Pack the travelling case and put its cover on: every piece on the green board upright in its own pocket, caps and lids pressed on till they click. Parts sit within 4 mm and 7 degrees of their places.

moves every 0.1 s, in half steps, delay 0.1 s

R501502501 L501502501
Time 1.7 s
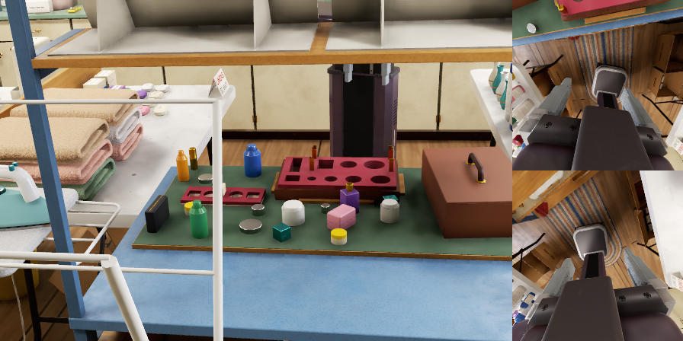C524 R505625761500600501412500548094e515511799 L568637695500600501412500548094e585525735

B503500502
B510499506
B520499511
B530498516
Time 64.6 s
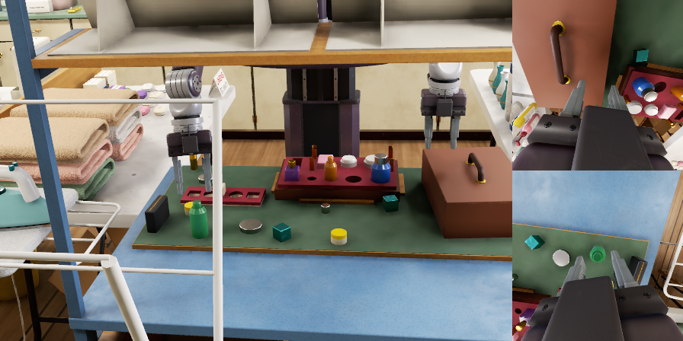C524 R459661584504595470401500486050e471571659 L598653614499600501401499517045e593540654

R501546501
R501558501
R501556501
R500548503
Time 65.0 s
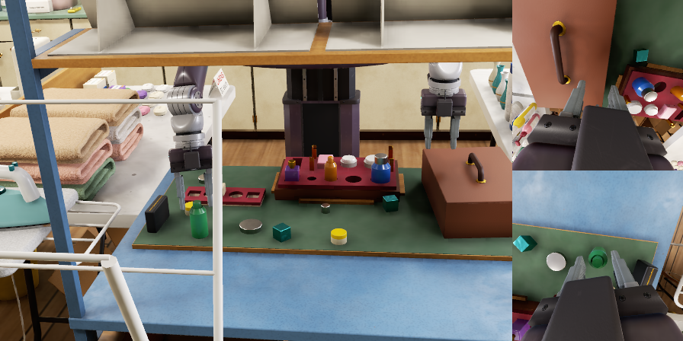C524 R459672584505595470401500486050e471580658 L598654614499600501401499517045e593540654

R500534503
R500522503
hold
hold
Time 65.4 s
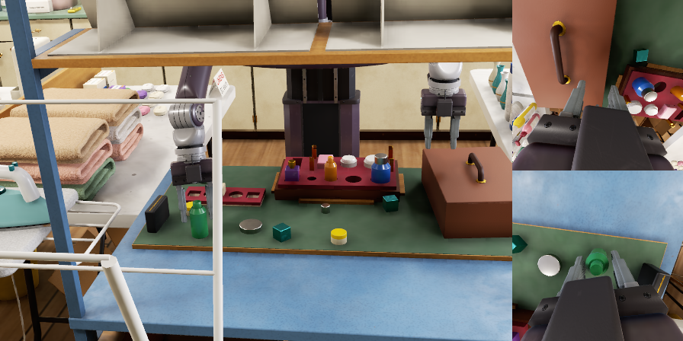C524 R459677584505595470401500486050e470585658 L598653614499600501401499517045e593540654

hold
hold
R500502500500500500480
hold
R500502503
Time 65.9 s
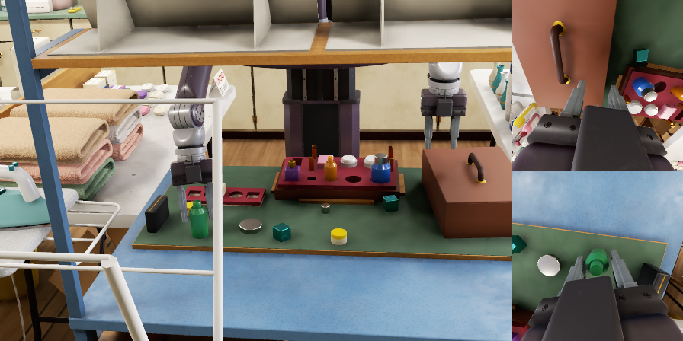C524 R459677584505595470401500486037e471585658 L598653614499600501401499517045e593540654

hold
R503494503
R507482504500500500490
R522472512500496500500
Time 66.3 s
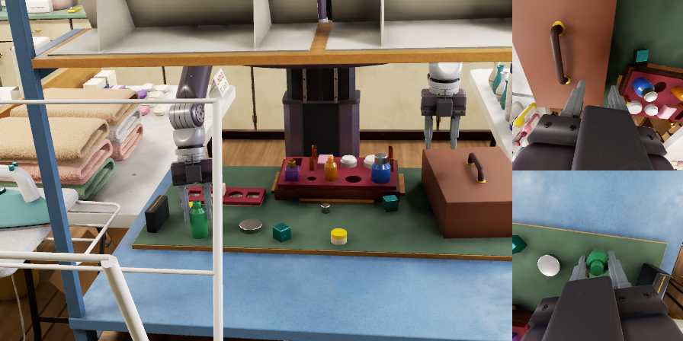C524 R459676584505595470401500486037e471583658 L598654614499600501401499517045e593540654

R546470525500490500500
R570468533500486500500
R585468540503484500500
R592470545503482500500
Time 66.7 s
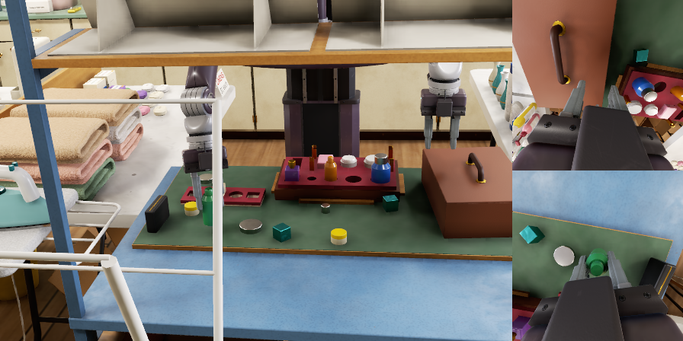C524 R471670589506595470402500478037e478568659 L598653614499600501401499517045e593540654

R595470545503480500500
R596470546501480499500
R596470546501480499500
R596470546501482499500
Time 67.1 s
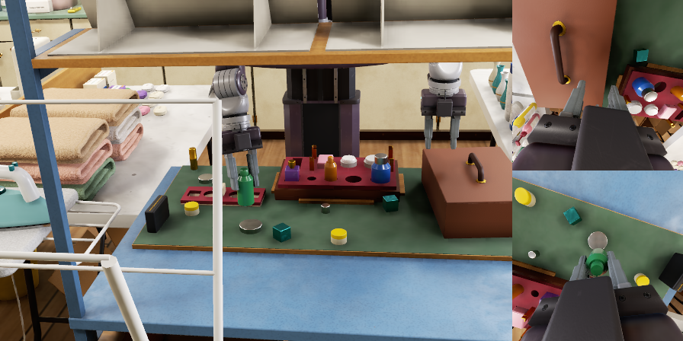C524 R491663599510595472406500465037e488556662 L598654614499600501401499517045e593540654

R596470546501482499500
R597470543501480499500
R595470545501480499500e552460520 Le499498501
R596470546501480499500
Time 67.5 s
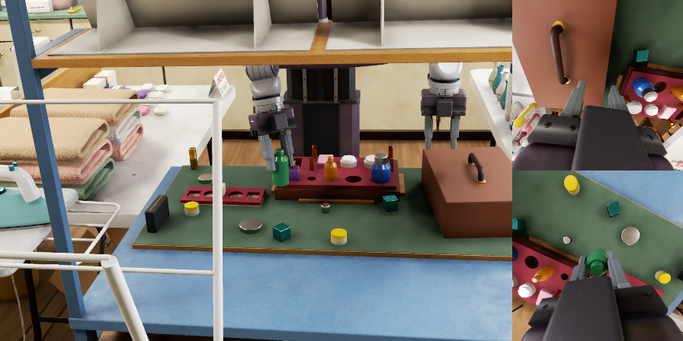C524 R511656608514596474412500452037e499547667 L598654614499600501401499517045e593540654

R595470545500480500500
R598472545499480499500 L500502503
R598474545500480497500
R594494543500482497500
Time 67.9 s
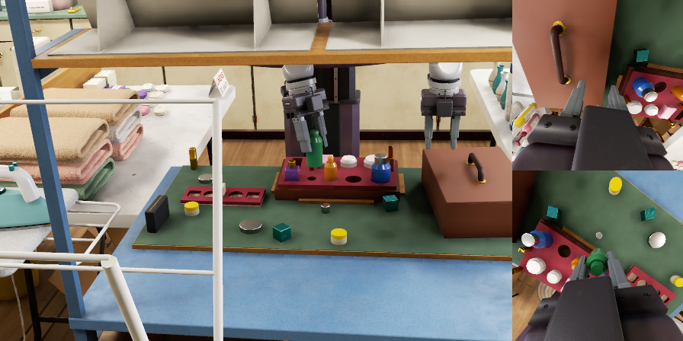C524 R532650618517595476420499440037e510540674 L598654614499600501401499517045e593540654

R585526540500484497500
R570550533499486499500
R546564522500490500500
R527560511
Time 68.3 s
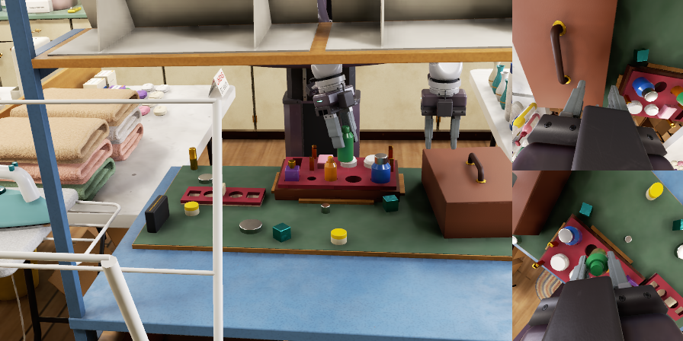C524 R548656625520595478427500432037e520547674 L598654614499600501401499517045e593540654

R514548506499498499500
R507530504499498499500
hold
hold
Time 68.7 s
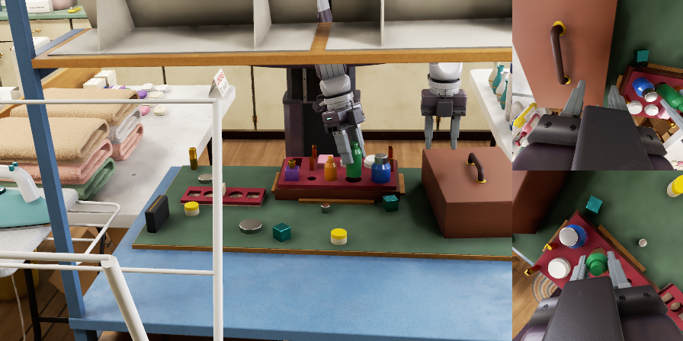C524 R551665626521595478428500430037e522552673 L598654614499600501401499517045e593540654

hold
hold
R497506503
R496512504
R496518504
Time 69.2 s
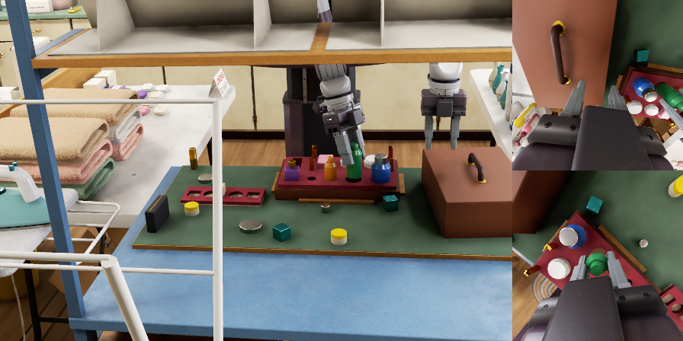C524 R551666626521595478428500430037e521553673 L598654614499600501401499517045e593540654

R497522503
R499528501
R501530501
R501524501
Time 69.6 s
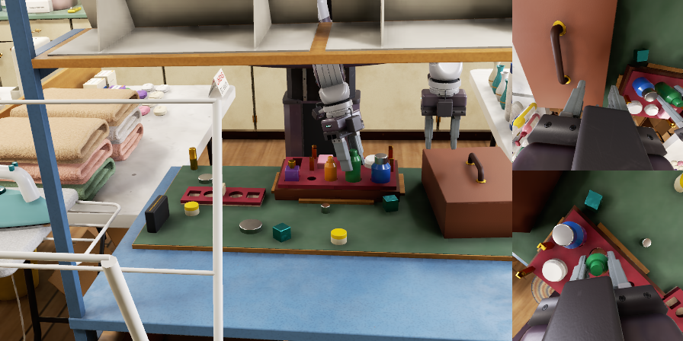C524 R550671627521595478428500430037e522558672 L598654614499600501401499517045e593540654

R500516503
R497508503
R499502501
hold
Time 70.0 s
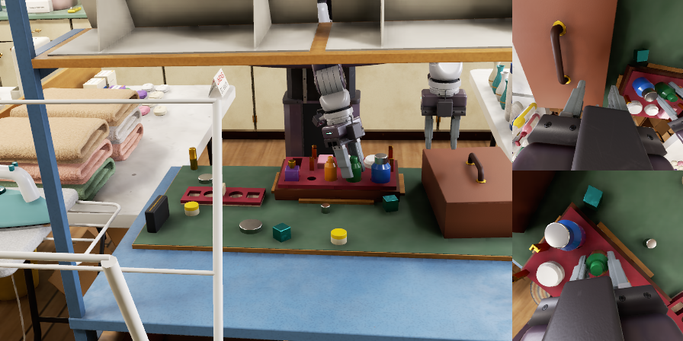C524 R551674626521595478428500430037e522560672 L598654614499600501401499517045e593540654

hold
R500502503500500500527
hold
hold
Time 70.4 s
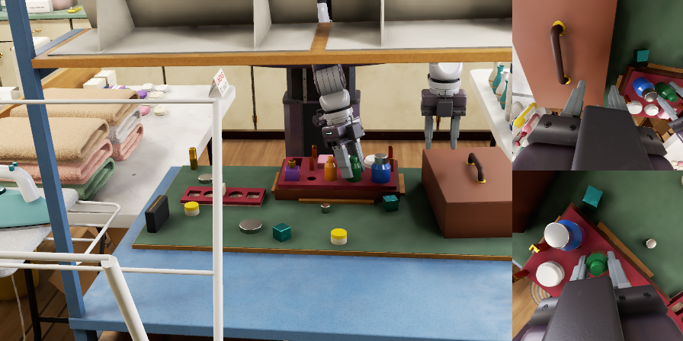C524 R551674627521595478428500430059e522560672 L598654614499600501401499517045e593540654

hold
R499492501
R497476500
R494454497
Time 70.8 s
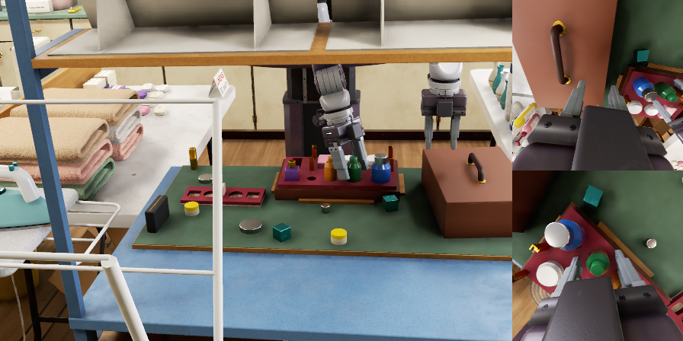C524 R551672627521595478428500430064e522558672 L598654614499600501401499517045e593540654

R487434495501502499500
R471430487503508500500
R446446472506516503500
R426474457506520503500
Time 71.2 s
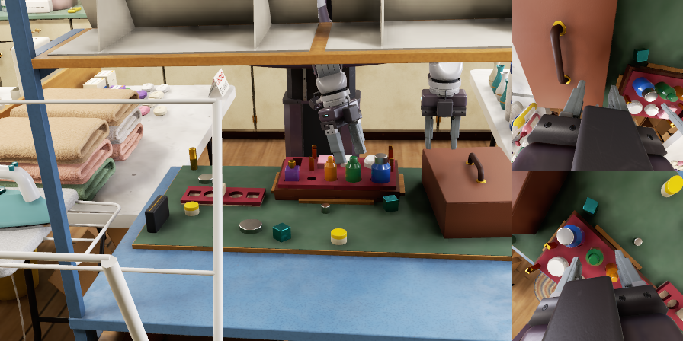C524 R546659624520595478425501433064e517547673 L598654614499600501401499517045e593540654

R416504450507522502500
R414524450506524503500
R414532450506524503500
R415534451506524503500
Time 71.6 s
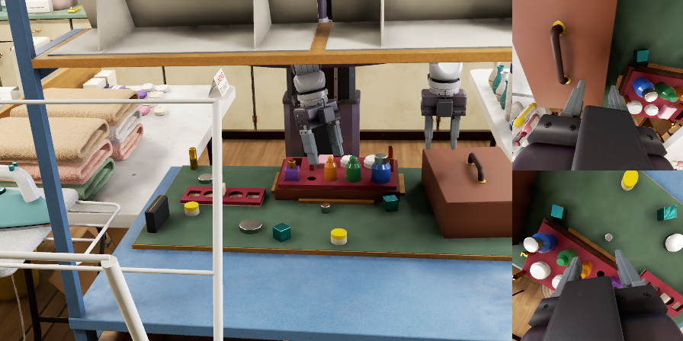C524 R529660613515597480415503447064e507552666 L598654614499600501401499517045e593540654

R413534453504524504500
R413536453503524506500
R415536451503524503500
R416534450503524503500
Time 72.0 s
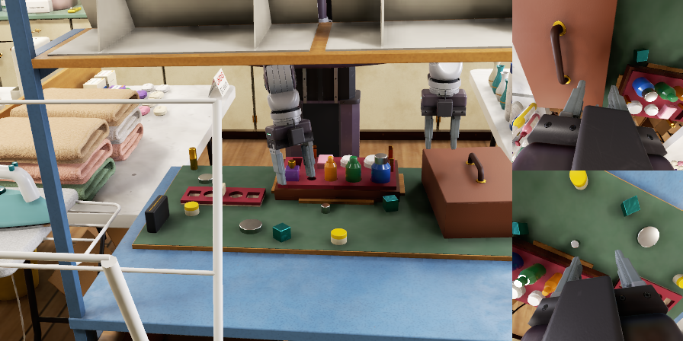C524 R510667602510598482407503463064e498563659 L598654614499600501401499517045e593540654

R415534451501524504500
R421534454501522504500
R433532462501520504500
R451530472500514503500
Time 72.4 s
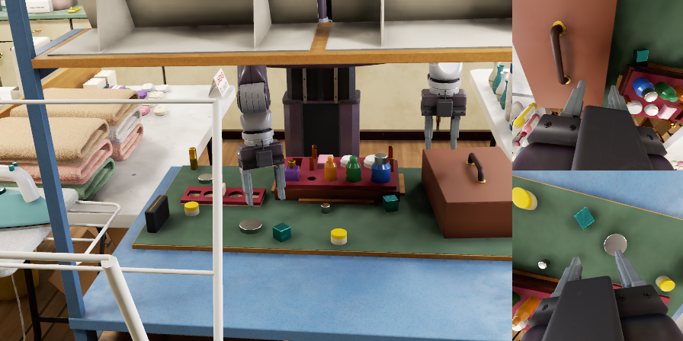C524 R493674592505599484402501479064e489577656 L598654614499600501401499517045e593540654

R472528482499508501500
R487520493499504501500
R496510498
hold
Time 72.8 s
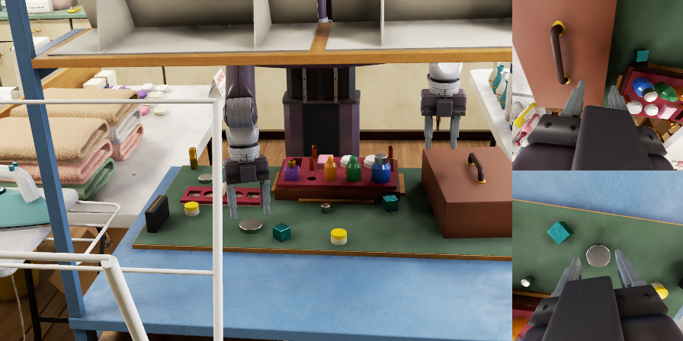C524 R487679588503599484401500485064e488584655 L598654614499600501401499517045e593540654

hold
hold
R500520500
R501536501
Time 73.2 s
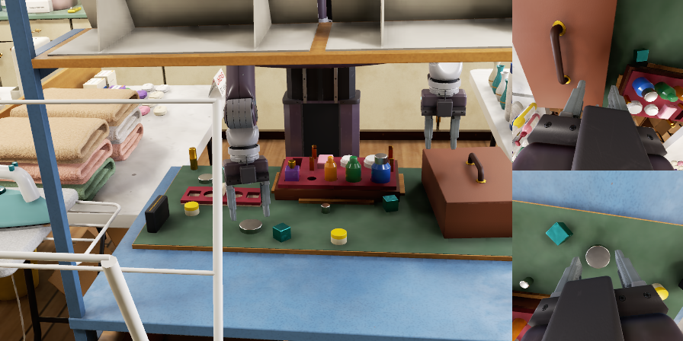C524 R487680588503599484401500485064e488586655 L598654614499600501401499517045e593540654

R501536501
R500524500
R499514501
hold
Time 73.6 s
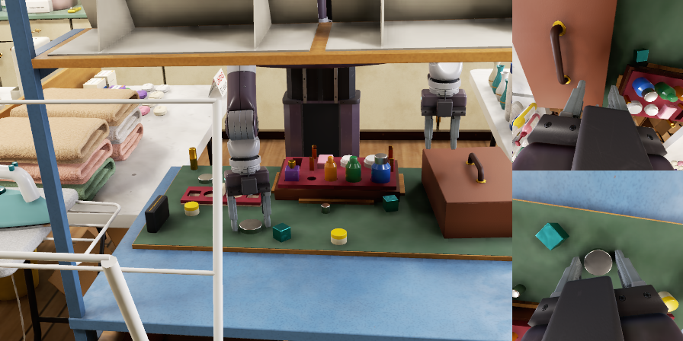C524 R487686588503599484401500484064e488592656 L598654614499600501401499517045e593540654

hold
hold
R500500503500500500479
hold
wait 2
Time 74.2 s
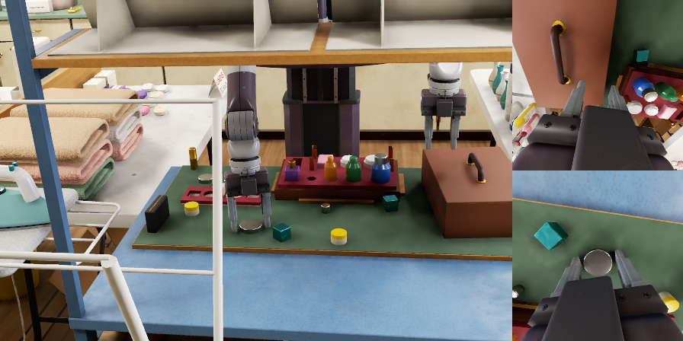C524 R487686588503599484401500484064e488592656 L598654614499600501401499517045e593540654

hold
hold
R503494503
R507482507500498500500
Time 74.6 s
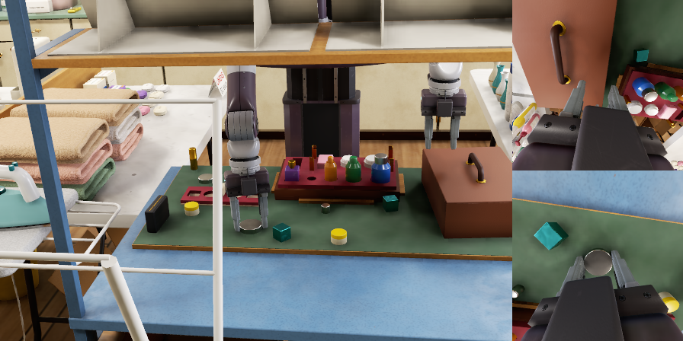C524 R487686588503599484401500485051e488591656 L598654614499600501401499517045e593540654

R522472518500496500500
R542464532500492500500
R560458545500488500500
R572454556503486500500
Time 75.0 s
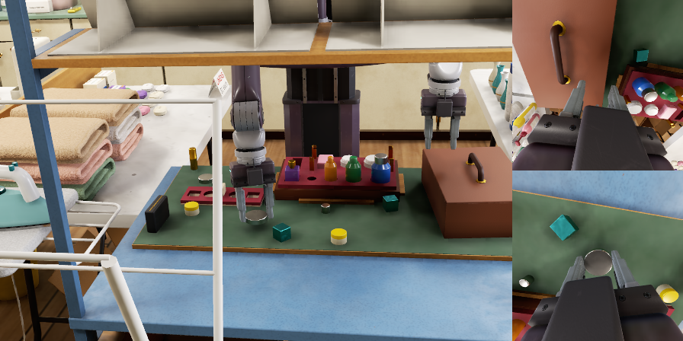C524 R494679593503598483402500480051e492576656 L598654614499600501401499517045e593540654

R581452561503484500500
R582452563503482500500
R581452561501482499500
R581450561501484499500
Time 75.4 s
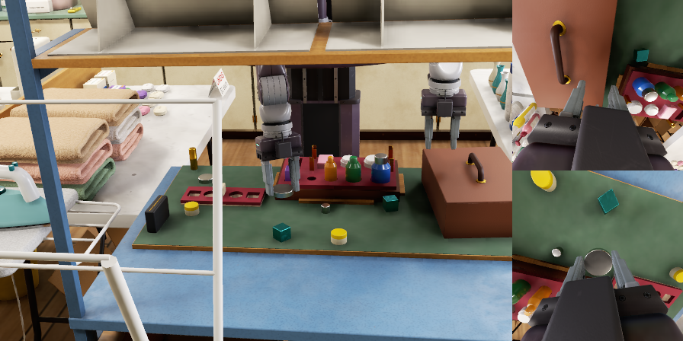C524 R511669605505599484405499468051e503559662 L598654614499600501401499517045e593540654

R583454562503484500500
R585460563503482500500
R587472566501482499500
R589486567501482499500
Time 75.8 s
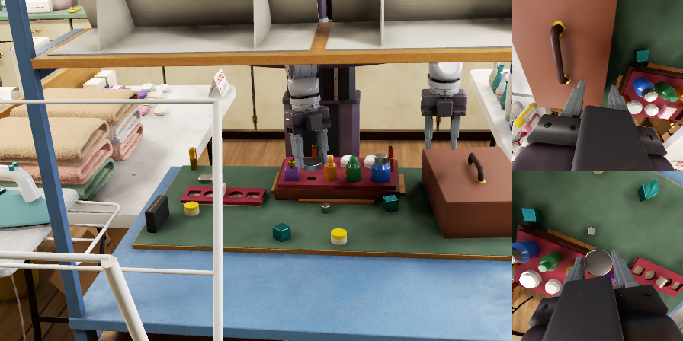C524 R529659618506599485410499457051e513548670 L598654614499600501401499517045e593540654

R592496567501482499500
R592500567501482499500
R592508567501482499500
R589520567501482499500
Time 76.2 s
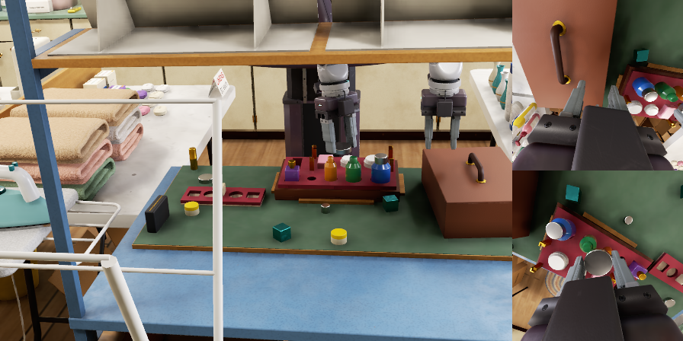C524 R548658632508599486416499445051e525546677 L598654614499600501401499517045e593540654

R581534561499482499500
R565544548499486499500
R546544534501490499500
R529536522501494499500
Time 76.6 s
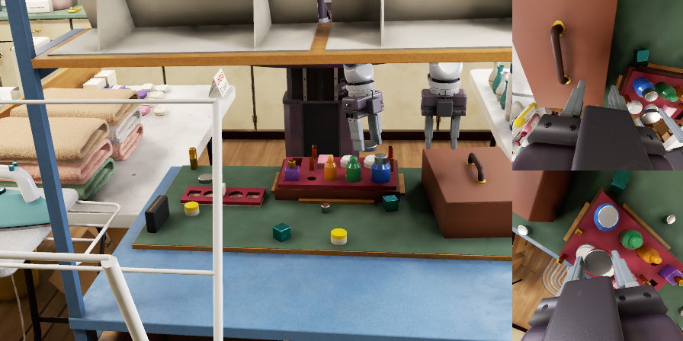C524 R564665644510599487423499436051e535551681 L598654614499600501401499517045e593540654

R515524513
R507512507
hold
hold
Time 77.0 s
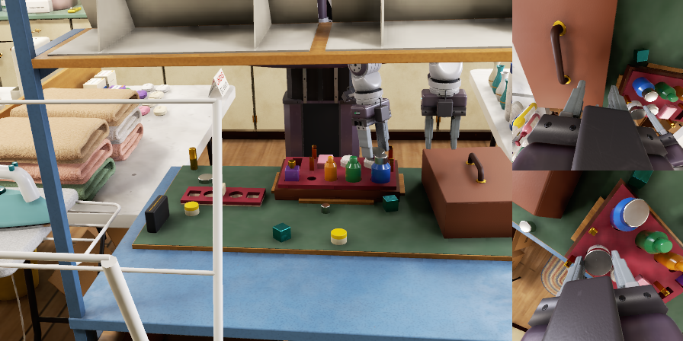C524 R567669646510599487424500435051e537554681 L598654614499600501401499517045e593540654

hold
R497506503499500499500
R497514503
R497516503e506506492 Le499498501
R499516501
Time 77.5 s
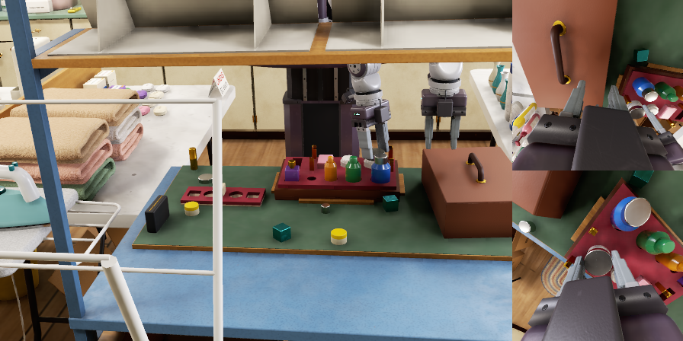C524 R567671646511599487424500435051e537555680 L598654614499600501401499517045e593540654

R499514501
R499510501
R499506501
hold
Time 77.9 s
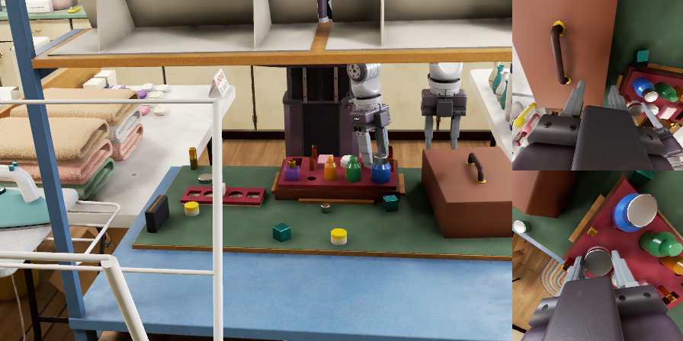C524 R567673646511599487424500435051e538556680 L598654614499600501401499517045e593540654

hold
R499504501500498500510
R499504501500498500508
R499504501500500500500
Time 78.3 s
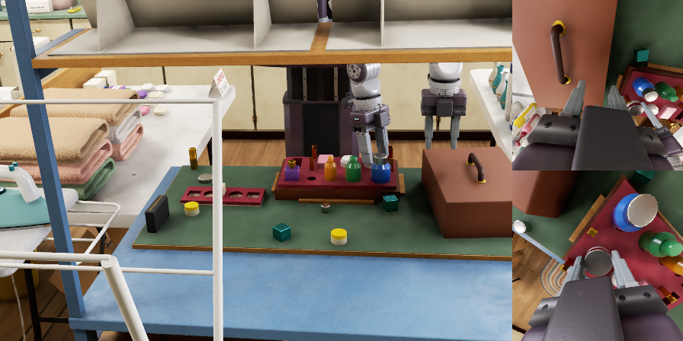C524 R567673646511598487425500434061e538557680 L598654614499600501401499517045e593540654

hold
R500492503
R500476503
R497462503503500503500
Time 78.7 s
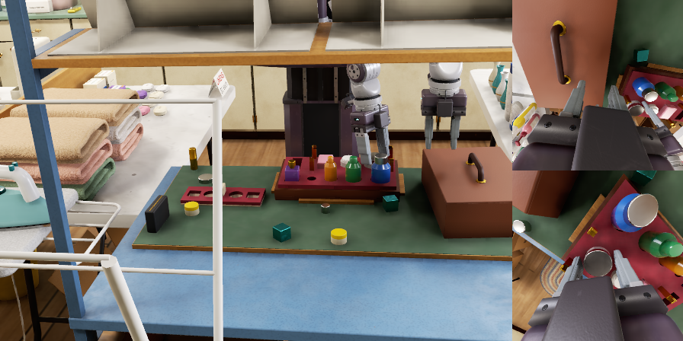C524 R567672646511599487425500434059e537555680 L598654614499600501401499517045e593540654

R496452504508500509500
R496466504514500512500
R497494506517500515500
R497520506515500513500
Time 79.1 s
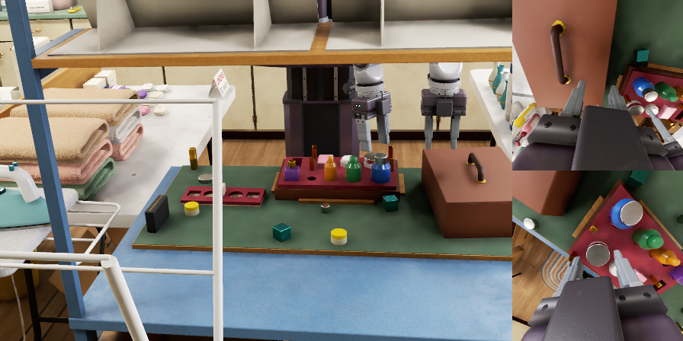C524 R566664647505600494425500434059e537552681 L598654614499600501401499517045e593540654

R497534503510500507500
R499532501
hold
R500504503500500500500
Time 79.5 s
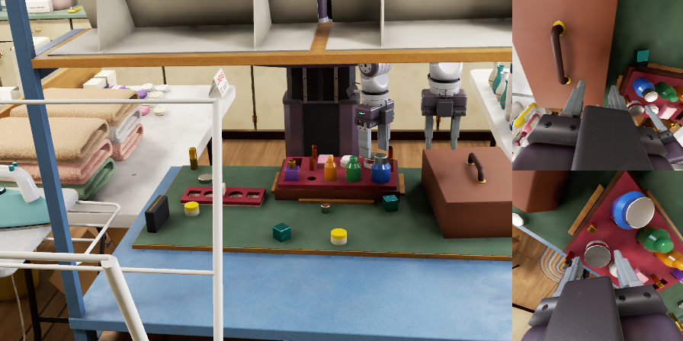C524 R566670647500600500425500434059e538558679 L598654614499600501401499517045e593540654

hold
hold
R499502501500500500460
R499500501500500500460
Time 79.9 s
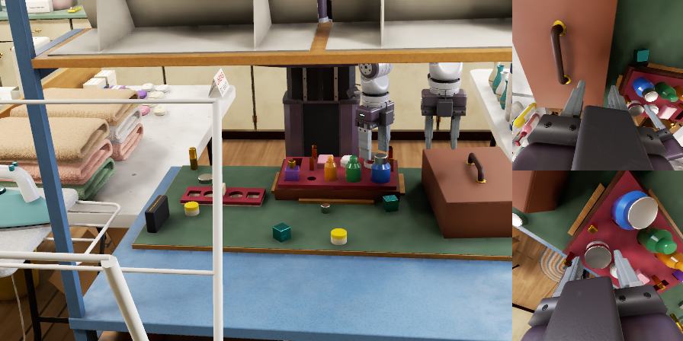C524 R566670647500600501425500434059e538558679 L598654614499600501401499517045e593540654

R499500501500500500460
R499502501500500500487
R499502501
hold
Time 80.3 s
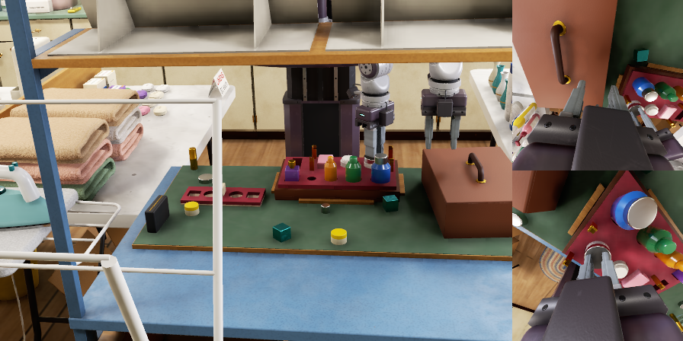C524 R566670647500600501425500434017e538558679 L598654614499600501401499517045e593540654

R499504501
R499510501499500501500
R499512501
hold
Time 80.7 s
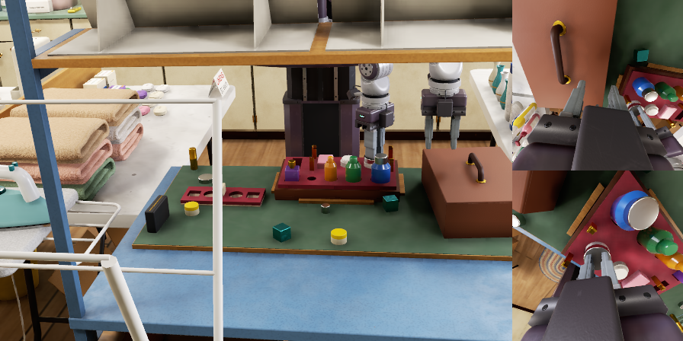C524 R566671647499600500425500434017e539559679 L598654614499600501401499517045e593540654

hold
R500512503
R500518503
R499522501
R497526503
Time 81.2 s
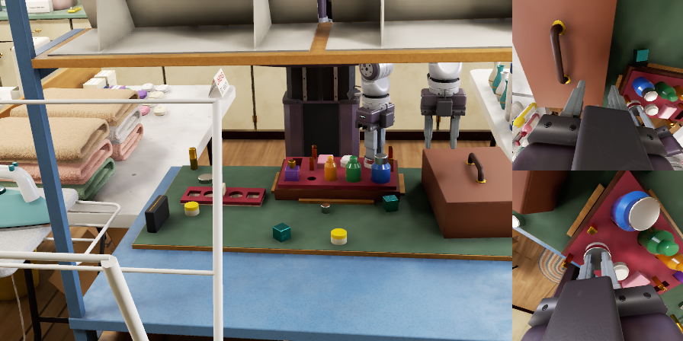C524 R566671647499600500425499434017e539559678 L598653614499600501402499517045e593540654

R499526501
hold
R497518503
R498512504
R498508504
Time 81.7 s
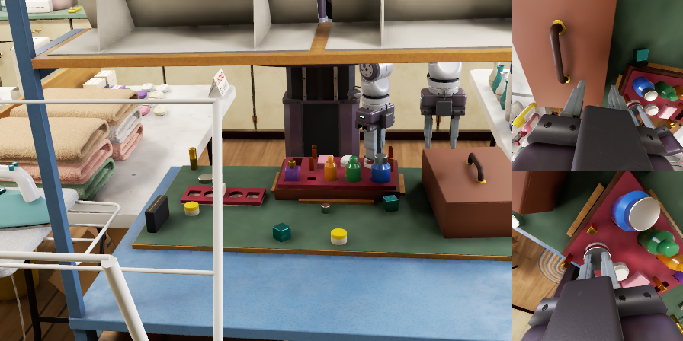C524 R566671647499600500424500434017e539559679 L598654614499600501401499517045e593540654

R500506503
hold
hold
hold
R489494505500502500515
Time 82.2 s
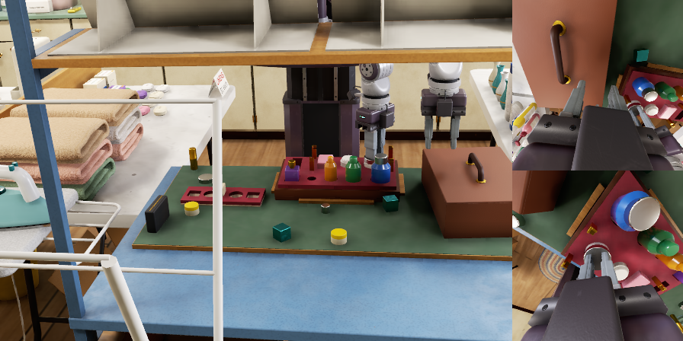C524 R566671647499600500425499434017e539559679 L598654614499600501401499517045e593540654

R473482509500504500500
R449480516500506500500
R426484521500508500500
R410490525500510500500
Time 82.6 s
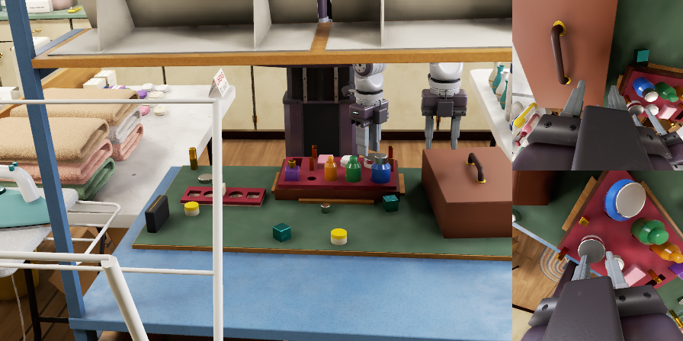C524 R558668649499600500422499437032e534551679 L598654614499600501401499517045e593540654

R405492527500510500500
R402492527500512500500
R402492527500512500500
R400494529501512501500
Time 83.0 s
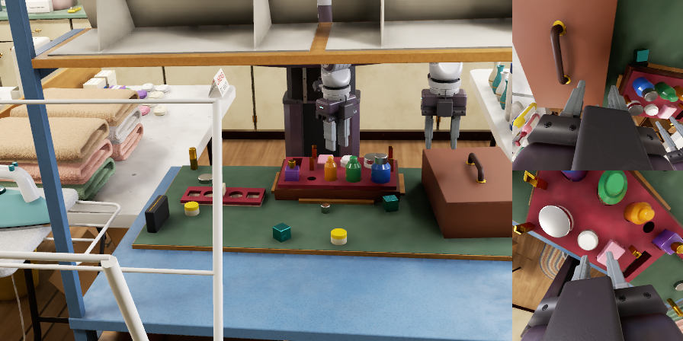C524 R538665654500600500417500444032e522543678 L598654614499600501401499517045e593540654

R400498529501512501500
R399500527501512501500
R399502527499512501500
R400504529499510501500
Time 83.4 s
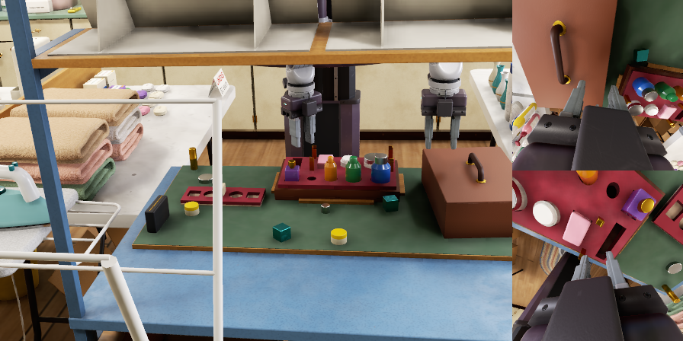C524 R516664660500600500413501451032e509540676 L598654614499600501401499517045e593540654

R400504529501510501500
R400504526501512501500
R400502526500512500500
R400502526500512500500e415498523 Le499498501
